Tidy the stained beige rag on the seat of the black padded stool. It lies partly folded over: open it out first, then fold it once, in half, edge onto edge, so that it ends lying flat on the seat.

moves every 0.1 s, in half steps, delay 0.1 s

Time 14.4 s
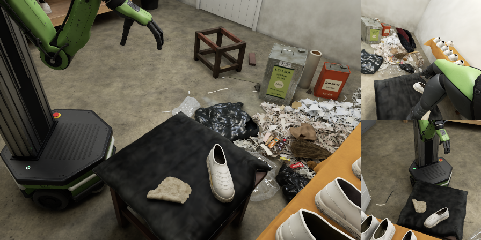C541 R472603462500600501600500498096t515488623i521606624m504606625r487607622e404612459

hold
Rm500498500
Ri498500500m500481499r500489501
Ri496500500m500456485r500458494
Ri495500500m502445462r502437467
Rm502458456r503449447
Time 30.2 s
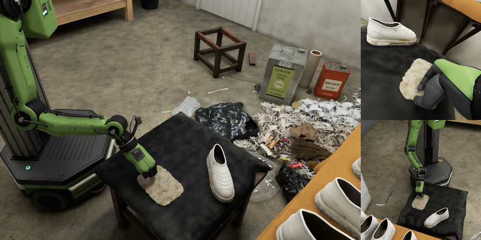C541 R479707413514598515567502426007t515527624i517554623m507544565r490541559e381653428

Rr500501499
Rt500504500i500498500
R500500500t500504500
Ri500498500
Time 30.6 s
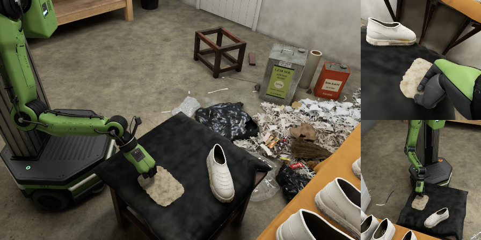C541 R479707413514598515567501426003t516530623i517552624m507544565r490542557e381653428

Rt500504499i500498499
Rt500504499i500497499
Ri500498500
hold
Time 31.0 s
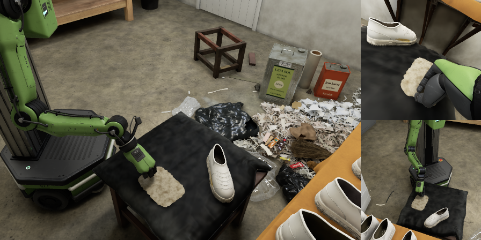C541 R479707413514598515567501426000t516534623i517549623m507545565r490542557e381653428

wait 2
Rt500499501i500501501m500500501r500500501
Rm500500502r500499502
hold
Rt500501500i500499500m500499502r500499502
R500500500499500502500
R500502500494494513500
R497502496489488522500m500500501
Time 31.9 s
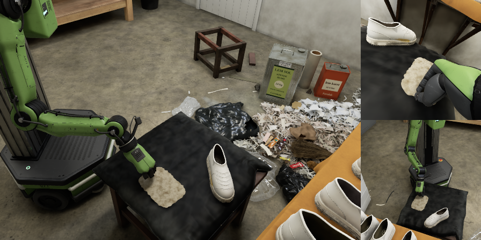C541 R479707413514598514567502426000t516535623i517549624m507544567r490541560e381653428

R490502488485482522500r500500501
R485502481485480517500t500499501i500501501m500500502
Rr500500502
R495502496496496503500m500500502
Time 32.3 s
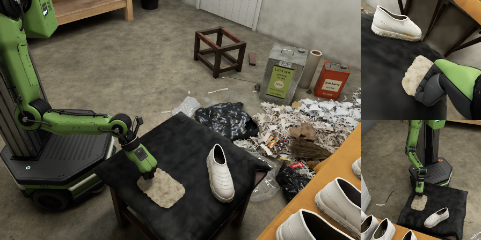C541 R477707411499600506575505434000t516534623i517548624m507544568r490541561e384652428

Rt500501500i500501500
Rt500503500i500499500r500499501
R499500497i499500500m500500501
R502490496t500498500i499506501m500500502r500500502
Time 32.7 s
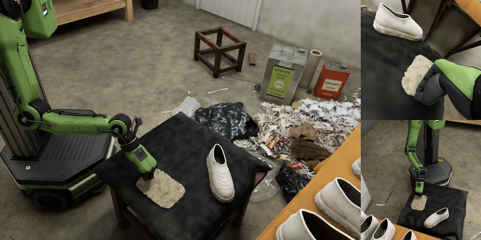C541 R476707410498600505576505436000t516534624i518548625m507544570r490541562e384652428

R507478495498500499500t499492500i498516502m500500503r500500502
R511470492497500496500t500488500i498524501m500500503r500500503
R511470492497500496500t500490500i499518499
R508472493497500496500
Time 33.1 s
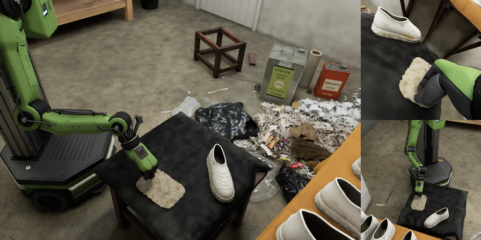C541 R477704409498600503576503435009t515528624i516561627m507543573r490540565e385652427

R507474495497500496500
R504486495
R503496499
hold
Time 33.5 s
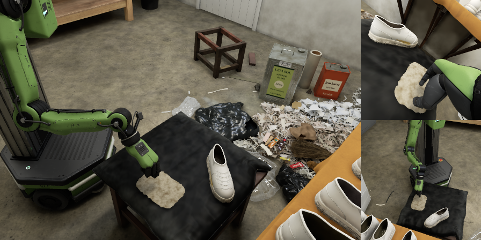C541 R479699407501600502576501435019t515523624i515571625m507543574r490540566e385651425

hold
R500510504t500501500
R499520506503498499500t500502500m500500499r500500499
R499526506i500498500m499500500r501500500
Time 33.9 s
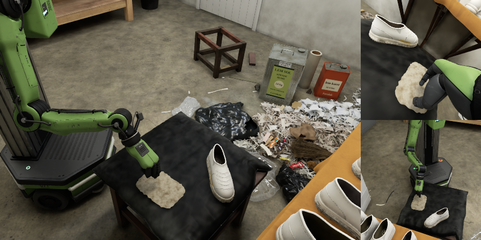C541 R479700408500600502576501435019t515523624i515571625m507543574r490540566e385651426

R499526506503500499500i500499500r500500499
R500522504503500499500m500500499
R501518503i500499500m500500501r500500501
R499516502501500498500t500501500i499500500m501500500r500500501
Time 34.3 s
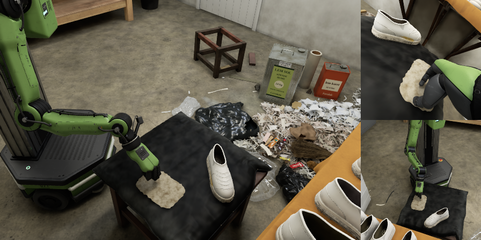C541 R479705409501600504577502436017t515524624i516570625m506543573r490540565e385652427

R500514500501500498500r500500499
R500508500m500500499
Ri500499500m499500501r500499500
Rm499500500
Rr500501500
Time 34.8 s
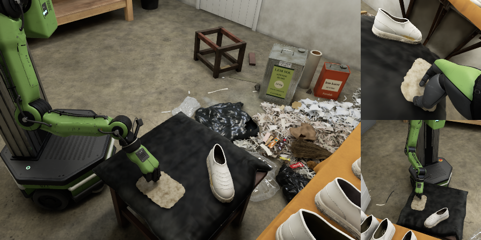C541 R479707409502600505577501436016t516525624i515569625m506543574r490540566e385652428

Rt500503500i501498500m500500499r500501499
R499506502t500507499i501494499m500500497r500501498
R499506502500500500500t500509498i501492499r500500497
Rt500508498i501492498m500500497
Rt500506499i500494499m500500497r500500497
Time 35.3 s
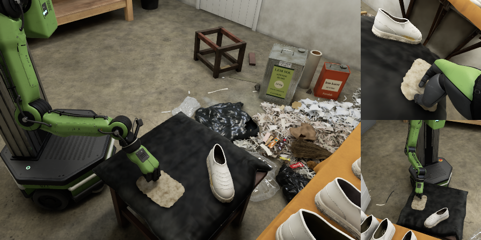C541 R479707409503600505577501436006t516532623i516564624m506543571r490541563e385652428

R497502501m500500497r500500497
Ri500497500m500500497
Rt500503500i500497500m500500497r500501497
R500500500t500503499i500497499m500500497
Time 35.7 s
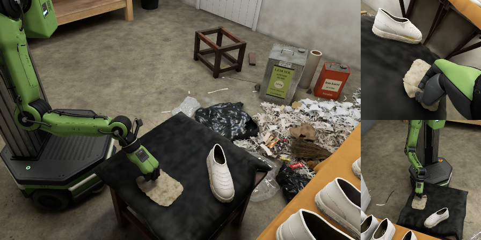C541 R479707409503600505577501436000t516536623i516559624m506543567r490541560e385652428

Rt500503499i500496499m500500497r500501497
Rt500503499m500501498r500501498
hold
Rm500502499r500501499
Ri500499500
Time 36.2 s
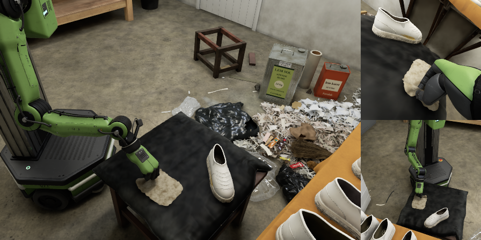C541 R479707409502600505577501436000t516540622i516556623m506545563r490543556e385652428

hold
Ri500498500
Rt500502500
hold
Ri500498500
Rt500503499i500497499
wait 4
R504490497499500502500
R508478493496500503500
R518468486496500503500
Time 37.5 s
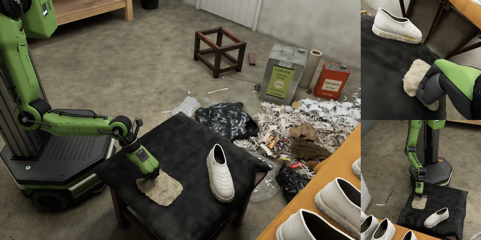C541 R479707409502600504577501436000t516540622i516555623m506545563r490543556e385652428

R525468481495500502500
R531472477494500504500
R533478474496500505500
R533488474496500503500
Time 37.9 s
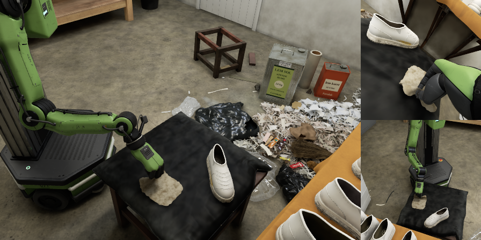C541 R484701405500600501577501436000t516540622i516555623m506545563r490543556e390650426

R533500474496500503500
R529512477
R526518479500500500500
R520522481
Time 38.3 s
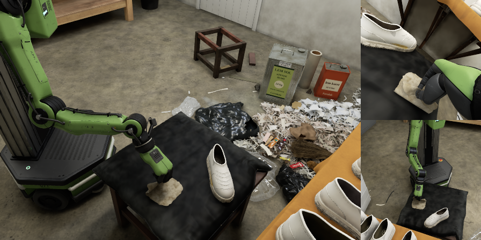C541 R490700400497600499577501436000t516540622i516555623m506545563r490543556e399647426

R520522483
R512514490
hold
R498500499
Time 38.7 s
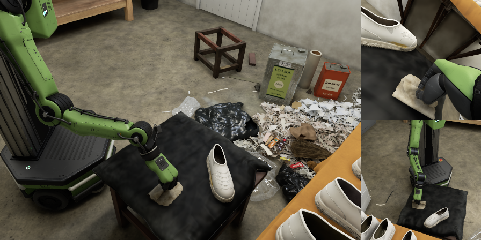C541 R494704397498600500577502436000t516540622i516555623m506545563r490543556e404645426

hold
hold
R498496499499498488500t500502500i500498500m500500501r500500501
R497492501498496477500t500495501i500504501m500498503r500498504
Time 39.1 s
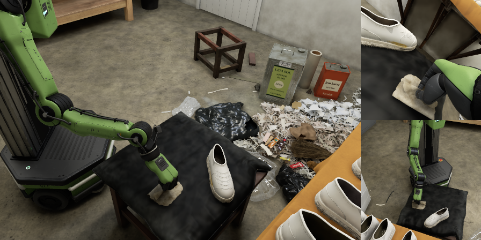C541 R494705396498600500577501436000t516540622i516555623m506545563r490543556e404645426

R495492502498494472500t500489502i499510502m500499506r500498508
R495492502498492472500t500487502i499512502m500499506r500500507
R495494502498492472500m500500505r500499506
R495494502499490470500t499495500i499504500m500500502
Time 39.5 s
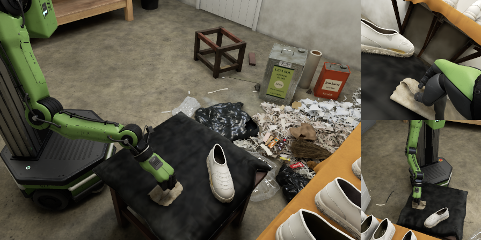C541 R494703397516599498578486439007t516531624i516564625m506544568r490541563e395648424

R495494502502490470500m500500502
R495494502502490472500m500500502
R496496500502494483500m500500502
R498498499m500500502
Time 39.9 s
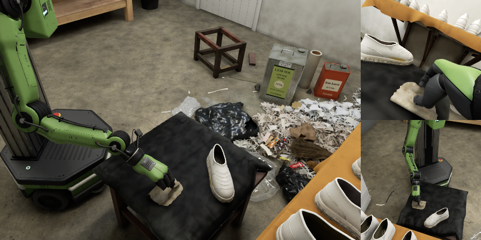C541 R494701397536593500578470445014t515527624i515568625m506544571r490540566e386649422

Rm500500502
R500500500500500500500m500500502
hold
R501502498
R511502492497500501500
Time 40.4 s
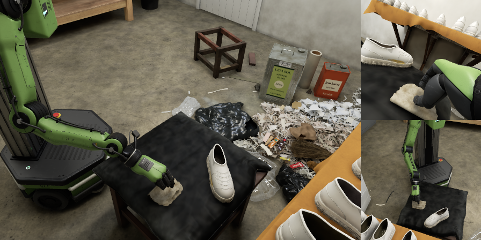C541 R494701397539592500577467446014t515526624i515568625m507543574r490540566e385649421

R523502485496502503500
R530504479496502503500
R528506478496502503500
R523508480496500503500
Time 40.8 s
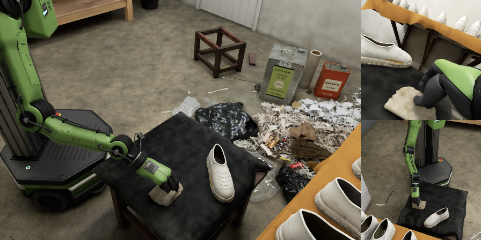C541 R498702393538593498577467445014t515526624i515568625m507543574r490540566e390648422

R520510481496500503500
R518510486
R514510489
R511510492500500500500
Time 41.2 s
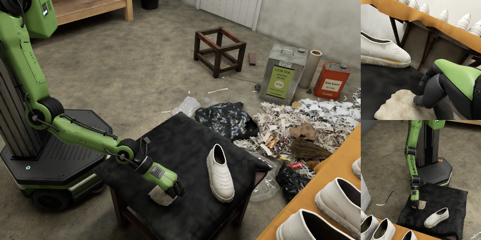C541 R502704390536593496577467446014t515526624i515568625m507543574r490540566e397646423

R509506491
R505504494
R501500498499500502500
R496482503498500504500
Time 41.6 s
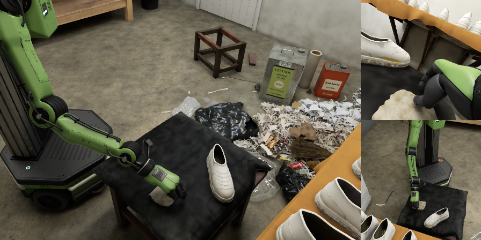C541 R504705389536593495577467446014t515527624i515568625m507543574r490540566e400645423

R493464505497502505500t500499501
R492452507496502507500
R492454507496502507500
R496472505
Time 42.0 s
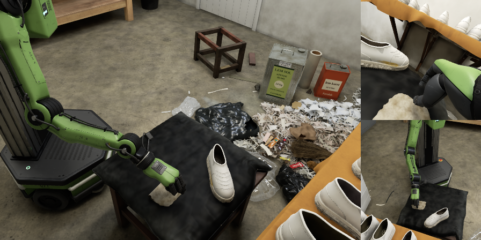C541 R502698390532594493578470446015t515526625i515568625m507543574r490540566e397646422

R499490502
R499500502
hold
R497496501t500497500i500503500
R494474499494496495500t500488500i500512500
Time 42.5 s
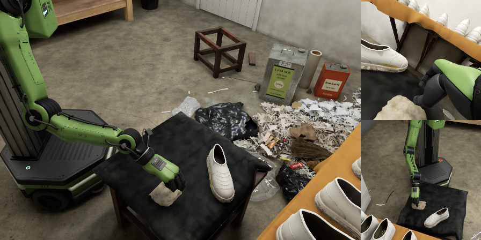C541 R502695390531595493578470445015t515526625i515568625m507543574r490540566e396646421

R486450497487488491500t500480500i500519500
R469436496480484490500t500475500i500524500
R453434492477480493500t500474498i500523499
R438442490473478496500t500481498i500519498
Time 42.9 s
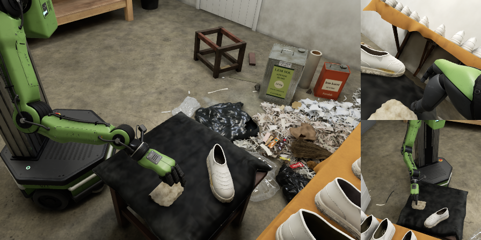C541 R499687389536592487580462454043t515507625i515587626m506544574r490540566e388645416

R431450491472476502500
R437466492475480506500
R450480493480484508500
R458486495483486507500
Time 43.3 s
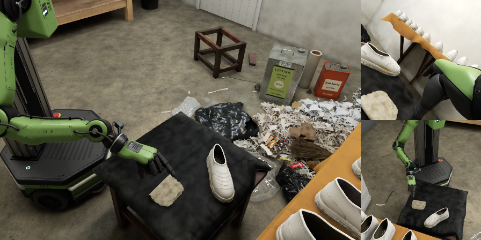C541 R485676387539589475586455475071t515488623i515606624m506544574r490540566e372639404

R462486495485486508500
R475492497491492505500
hold
hold
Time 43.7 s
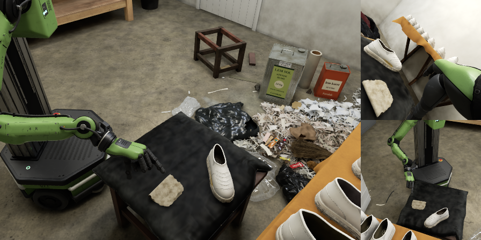C541 R478673386537588469590458488071t515488623i515606624m506544574r490540566e365631396

R500500500
hold
hold
hold
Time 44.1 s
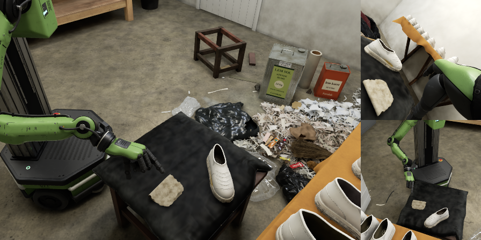C541 R478673386537588469590458487071t515488623i515606624m506544574r490540566e365631396

hold
hold
hold
hold
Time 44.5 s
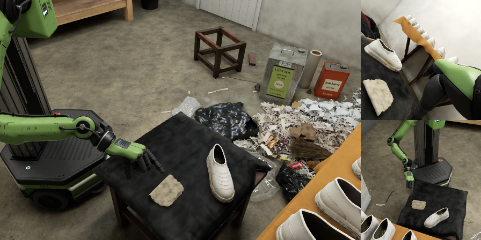C541 R478673386537588469590458487071t515488623i515606624m506544574r490540566e365631396

done
